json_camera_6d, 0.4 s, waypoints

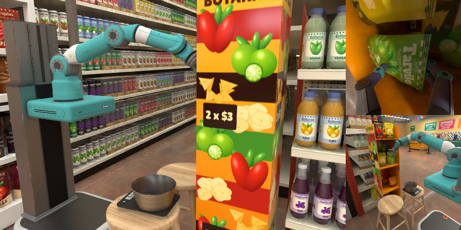R 178 -112 969, 69 69 -23, 55 -70 -45, 63, tips 0 -39 122, 10 38 123, -10 38 123. Camera 1020, -1 -98 -20
{"arm": {"position": [0.178, -0.112, 0.969], "rotation": [0.466, -0.183, 0.866, 0.555, -0.702, -0.446], "gripper": 0.063, "thumb": [0.000, -0.039, 0.122], "index": [0.010, 0.038, 0.123], "middle": [-0.010, 0.038, 0.123]}}

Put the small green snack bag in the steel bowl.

{"arm": {"position": [0.148, -0.100, 0.989], "rotation": [0.466, -0.182, 0.866, 0.657, -0.584, -0.476], "gripper": 0.063, "thumb": [0.000, -0.039, 0.122], "index": [0.010, 0.039, 0.123], "middle": [-0.010, 0.039, 0.123]}}
